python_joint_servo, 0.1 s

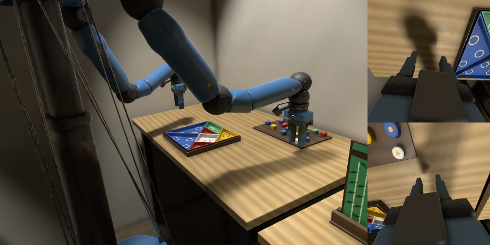R joints 25 26 72 0 -98 -7, 542 -432 57, 0 0 -100, -31 -95 0, 35. L joints 0 19 93 0 -112 -26, 539 220 110, 1 0 -100, -43 -91 0, 60. Torso joints 716. Base. Camera -363 -828 485, 62 71 -33, 73 -68 -9
right.servo_j([0.438, 0.458, 1.252, -0.001, -1.712, -0.118])
right.gripper.move(0.035)
left.servo_j([0.006, 0.328, 1.622, -0.001, -1.947, -0.446])
left.gripper.move(0.060)
torso.move(0.716)
base.move(0.000, 0.000, 0.000)

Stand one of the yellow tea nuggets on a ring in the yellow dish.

right.servo_j([0.435, 0.453, 1.264, -0.003, -1.717, -0.115])
left.servo_j([0.011, 0.327, 1.625, 0.002, -1.948, -0.450])
base.move(0.024, -0.034, 0.101)
